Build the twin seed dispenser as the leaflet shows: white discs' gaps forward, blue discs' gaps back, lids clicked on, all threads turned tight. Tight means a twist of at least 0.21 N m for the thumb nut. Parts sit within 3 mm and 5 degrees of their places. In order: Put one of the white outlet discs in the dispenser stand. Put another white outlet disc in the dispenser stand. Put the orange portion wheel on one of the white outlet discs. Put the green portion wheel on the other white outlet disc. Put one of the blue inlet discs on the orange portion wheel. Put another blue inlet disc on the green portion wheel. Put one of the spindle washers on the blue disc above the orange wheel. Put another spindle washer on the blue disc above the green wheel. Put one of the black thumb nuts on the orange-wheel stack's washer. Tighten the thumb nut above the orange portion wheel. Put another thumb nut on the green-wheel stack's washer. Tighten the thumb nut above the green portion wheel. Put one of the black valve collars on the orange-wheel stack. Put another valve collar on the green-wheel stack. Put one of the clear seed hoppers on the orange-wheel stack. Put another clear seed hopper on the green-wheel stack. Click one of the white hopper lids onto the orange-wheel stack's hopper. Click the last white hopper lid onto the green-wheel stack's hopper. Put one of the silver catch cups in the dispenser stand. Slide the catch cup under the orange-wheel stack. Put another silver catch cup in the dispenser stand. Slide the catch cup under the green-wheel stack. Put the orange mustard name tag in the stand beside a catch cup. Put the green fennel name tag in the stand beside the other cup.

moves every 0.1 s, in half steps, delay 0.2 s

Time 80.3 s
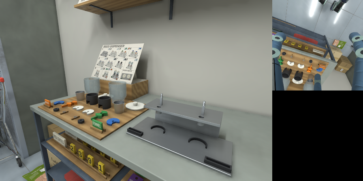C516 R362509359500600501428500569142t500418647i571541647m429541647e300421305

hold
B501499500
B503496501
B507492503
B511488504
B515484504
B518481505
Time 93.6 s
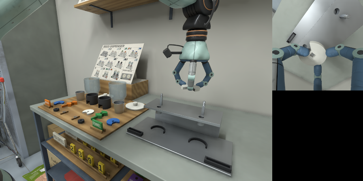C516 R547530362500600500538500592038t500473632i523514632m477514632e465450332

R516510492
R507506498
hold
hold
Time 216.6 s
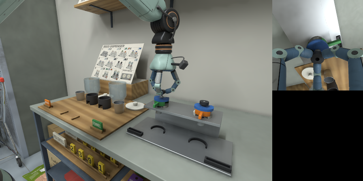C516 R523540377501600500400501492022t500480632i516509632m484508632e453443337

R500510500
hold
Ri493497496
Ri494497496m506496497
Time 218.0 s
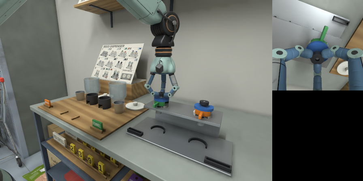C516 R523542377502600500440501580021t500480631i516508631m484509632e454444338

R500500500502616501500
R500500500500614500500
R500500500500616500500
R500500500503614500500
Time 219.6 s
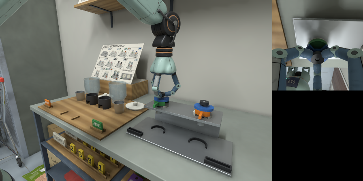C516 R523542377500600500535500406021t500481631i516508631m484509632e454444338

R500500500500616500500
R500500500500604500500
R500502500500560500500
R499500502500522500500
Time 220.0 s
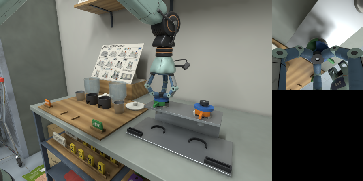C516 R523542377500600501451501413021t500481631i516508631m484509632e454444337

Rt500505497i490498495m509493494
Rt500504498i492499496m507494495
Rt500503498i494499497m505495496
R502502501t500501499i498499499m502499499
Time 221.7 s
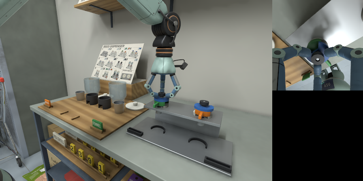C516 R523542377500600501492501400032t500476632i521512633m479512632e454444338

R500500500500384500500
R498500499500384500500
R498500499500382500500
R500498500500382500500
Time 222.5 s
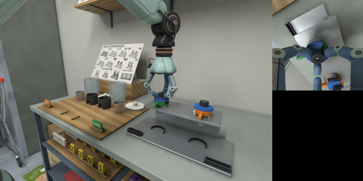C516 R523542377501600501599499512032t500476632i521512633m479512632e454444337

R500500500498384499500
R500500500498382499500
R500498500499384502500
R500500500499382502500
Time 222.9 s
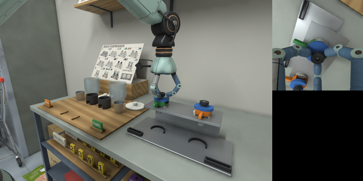C516 R523542377501600501555499584032t500476632i521512633m479512632e454444337

R500500500500380500500
R500500500500382500500
R500500500500382500500
R500500500500384500500
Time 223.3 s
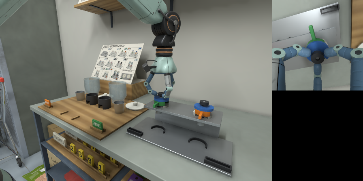C516 R523542377500600501469499595032t500476632i521512633m479512632e454444337

R500500500500384500500
R500498500500382500500
R500500500500382500500
R500500500500394500500
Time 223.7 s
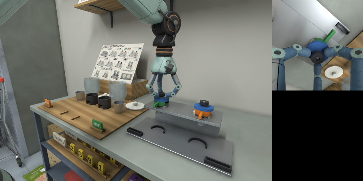C516 R523542377500600501407500538032t500476632i521512633m479512632e454444337

R500500500501434498500
hold
hold
hold
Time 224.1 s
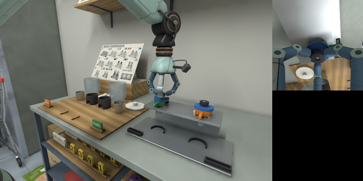C516 R523542377500600501403501477032t500476632i521512633m479512632e454444337

Rt500505500i495498500m504498500
hold
Ri495497499
Rt500503500i495497500m504498500
Rt500500499i497498498m503498498
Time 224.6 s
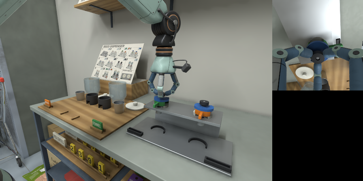C516 R523542377501600501403501477025t500480632i518511633m482510632e454444337

Rt500504497i493496495m507496495
Rt500507495i488493491m512493492
Rt500508495m512494492
R500498500500510500500
R500498500500554500500
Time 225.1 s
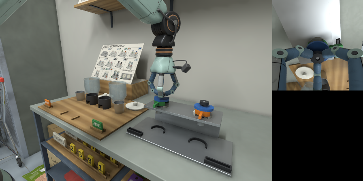C516 R523542377500600501403501477022t500481631i516509632m483509632e454444337

R500498500500596500500
R500498500500616500500
R500498500500620500500m510494493
R500498500500618500500
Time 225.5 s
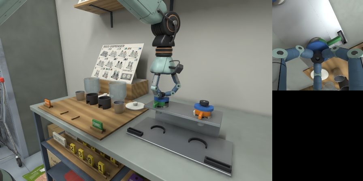C516 R523542377501600501403501526021t500481631i516509632m484509631e454444337

R500498500502618501500
R500498500502616501500
R500498500500618500500
R499498502500620500500
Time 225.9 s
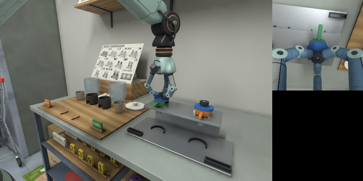C516 R523542377501600501458500591021t500481631i516509632m484509632e454444337

R499498502500618500500
R500498500502618501500
R500498500501618498500
R499498502501618498500
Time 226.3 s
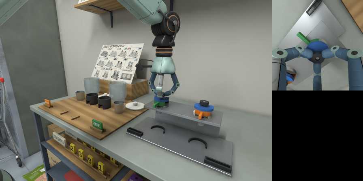C516 R523542377500600500544500590021t500481632i516509632m483509632e454444338

R499498502500616500500
R500498500500618500500
R499498502500618500500
R499498502501618498500
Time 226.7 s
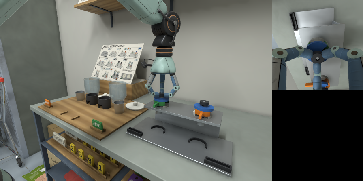C516 R523542377500600500597500523021t500481632i516509632m483509632e454444338

R500498500501618498500
R500498500500618500500
R500498500500618500500
R500498500500618500500
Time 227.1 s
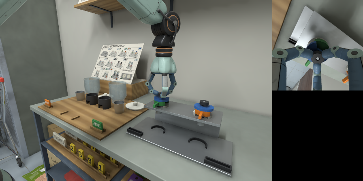C516 R523542377500600501579500439021t500481631i516509632m483509632e454444337

R499498502500618500500
R502500501500618500500
R500498500498618499500
R500498500498618499500
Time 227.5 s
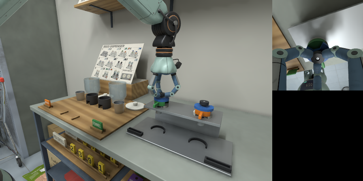C516 R523542377500600501503501400021t500481631i516509632m483509632e454444337

R500500500500606500500
R500498500500566500500
hold
hold
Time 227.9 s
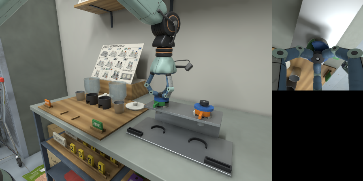C516 R523542377500600501430501428021t500481631i516509632m483509632e454444337

R500498500500500500500
hold
Rt500505497i492495495m508496495
Rt500501499i498498499m503499499
Rt500499500i501501500m499501500
Rt500497500i503502500m497502500
Rt500496500m497502500
hold
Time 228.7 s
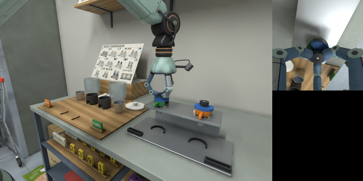C516 R523542377501600501428501431024t500480632i517510633m483509632e454444338

Ri502501500
Ri502501500m499501500
R500502500500488500500t500499501
R500500500500446500500
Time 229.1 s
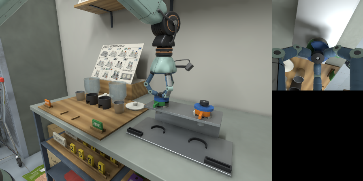C516 R523542377500600500428501431030t500476632i520511632m480511632e454444337

R500500500500404500500
R500500500500386500500
R500500500500384500500
R500500500500380500500
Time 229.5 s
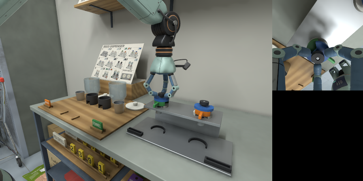C516 R523542377501600501468501405032t500475633i521512632m479512632e454444337

R500500500500382500500
R500500500500382500500
R500500500500382500500
R500500500500380500500
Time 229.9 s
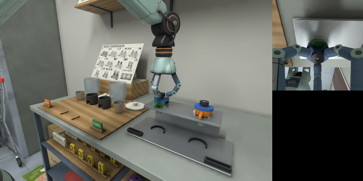C516 R523542377501600501553500415032t500475633i521512632m479512632e454444337

R500500500499382502500
R500500500499382502500
R500500500500382500500
R500500500500382500500
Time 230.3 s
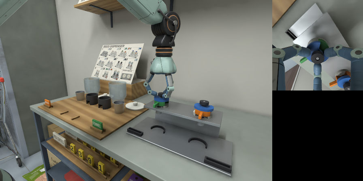C516 R523542377500600500599500488032t500475633i521512632m479512632e454444337

R500500500500382500500
R500500500500382500500
R500500500500380500500
R500500500500380500500
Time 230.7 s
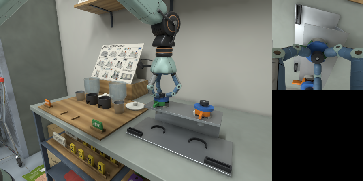C516 R523542377500600501573499569032t500475633i521512632m479512632e454444337

R500500500500384500500
R500500500500384500500
R500500500498382499500
R500500500498384499500
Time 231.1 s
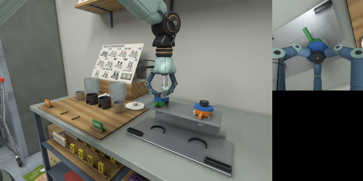C516 R523542377500600501492499600032t500475633i521512632m479512632e454444337

R499500502500384500500
R500500500500382500500
R500500500500382500500
R500500500500380500500
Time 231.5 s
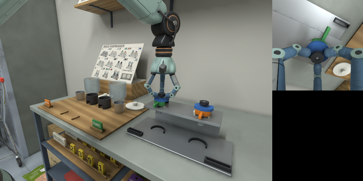C516 R523542377500600501418500558032t500475633i521512632m479512632e454444337

R500500500500394500500
R500500500500436500500
hold
hold
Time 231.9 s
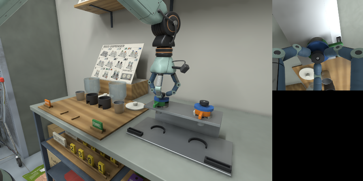C516 R523542377500600501402500481032t500475633i521512632m479512632e454444337

R500500500500500500500t500502500i499499500m501500500
Rt500506500i496498500m504498500
hold
Rt500504500i496498500m504498500
Rt500499500i500499500m504498500
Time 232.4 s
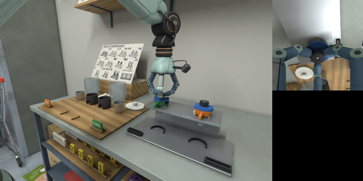C516 R523542377500600501403500477027t500479633i519511633m481511632e454444337

Rt500499499i499499499m501499499
Rt500505496i491495494m507495495
Rt500511493i484491489m514492489
Rt500510495i486492491m513493491
R502498501500530500500m512493492
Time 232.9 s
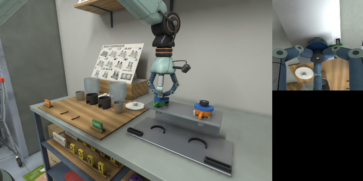C516 R523542377500600501403500477022t500481631i517510632m484509632e454444337

R502498501500578500500i488492492
R500498500500608500500
R500498500500618500500t500509494i486492490m513491490
R500498500500618500500t500511493i484491489m514490489
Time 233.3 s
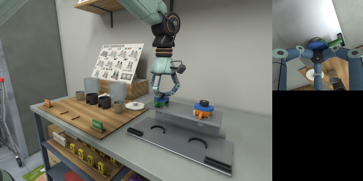C516 R523542377500600501401500514021t500482631i516510632m485510631e454444338

R500498500500618500500t500512492i483490487m516490487
R500498500500618500500
R500498500500620500500
R500498500500620500500
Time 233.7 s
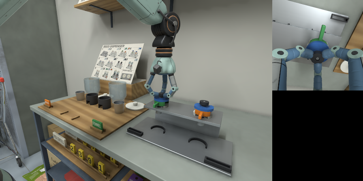C516 R523542377501600501448500585020t500482631i516509631m485509631e454444338

R500498500500618500500
R500498500500618500500
R500498500501618498500
R499498502501620498500
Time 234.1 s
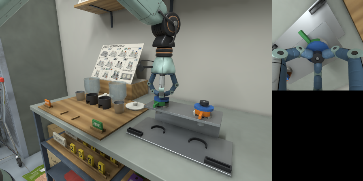C516 R523542377500600500533500594020t500482631i516509631m485509631e454444338

R499498502502618501500
R499498502502618501500
R499498502500618500500
R499498502500616500500
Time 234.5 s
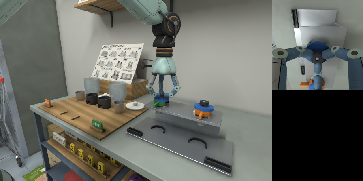C516 R523542377500600501594500533020t500482631i516509631m485509631e454444338

R499498502500618500500
R499498502498618499500
R500498503498616499500
R500498503501616498500
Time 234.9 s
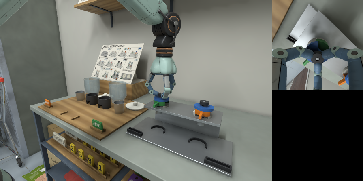C516 R523542377500600501585500448020t500482631i516510631m485509631e454444337

R500498503501618498500
R500498503500620500500
R500498503500618500500m515489488
R502498501500618500500
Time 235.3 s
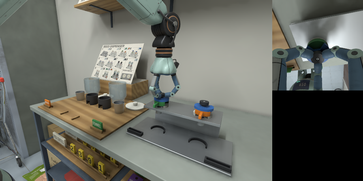C516 R523542377500600501515501401020t500482631i516510631m485510631e454444337

R502498501500618500500
R502498501500588500500
R502498501500538500500
hold
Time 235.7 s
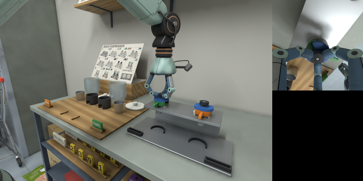C516 R523542377500600501435501424020t500482631i516510631m485509631e454444337

hold
Rt500508495i488492492m511492492
Rt500503499i496497498m504497498
Rt500499500i501500500m499500500
Rt500497500i502501500m498501500
Rt500496499i503502499m497502499
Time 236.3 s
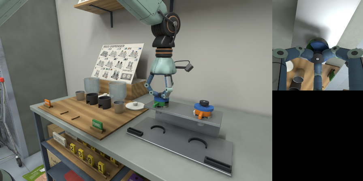C516 R523542377500600501428501431021t500481632i516510632m485510632e454444337

hold
hold
hold
R500500500500490500500t500499501i501500501m498500501
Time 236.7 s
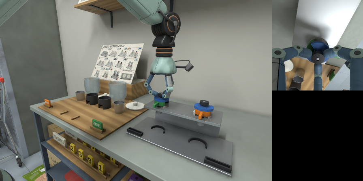C516 R523542377500600501428501430029t500477631i519512632m482512631e454444337

R500500500500450500500i501500501
R500500500500410500500t500499501
R500500500500392500500
R500500500500390500500
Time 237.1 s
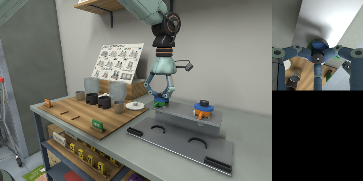C516 R523542377500600501440501420031t500476632i520512632m480512632e454444338

R500500500500386500500i501500500
R500500500500386500500
R500500500500390500500
R500500500500390500500
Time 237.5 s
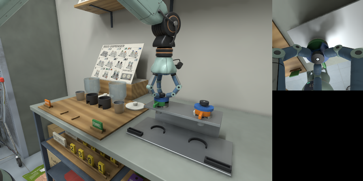C516 R523542377500600501518501402032t500476632i521512632m479512632e454444338

R500500500500390500500
R500500500500388500500
R500500500500390500500
R500500500500388500500
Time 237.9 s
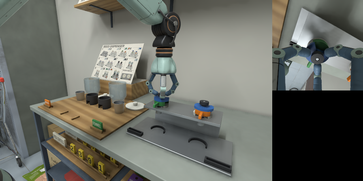C516 R523542377500600501585500448032t500476632i521512632m479512632e454444338

R500500500500388500500
R500500500500388500500
R500500500500390500500
R500500500500390500500
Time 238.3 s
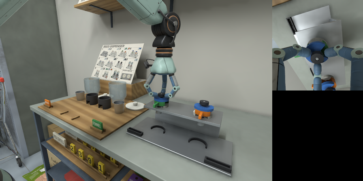C516 R523542377500600501596499528032t500476632i521512632m479512632e454444338

R500500500500390500500
R500500500498388499500
R500500500498388499500
R499500502500388500500
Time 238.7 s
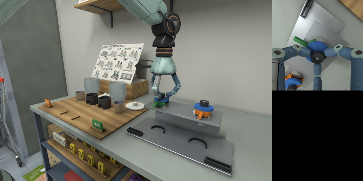C516 R523542377500600501545499589032t500476632i521512632m479512632e454444337

R500500500499390502500
R500500500500388500500
R500500500500388500500
R498500499500400500500
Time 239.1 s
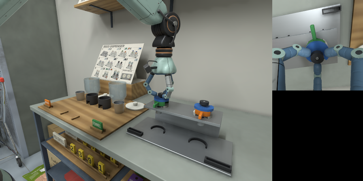C516 R523542377500600501464500593032t500476632i521512632m479512632e454444338

R500500500500438500500
hold
hold
Rt500501500i499500500
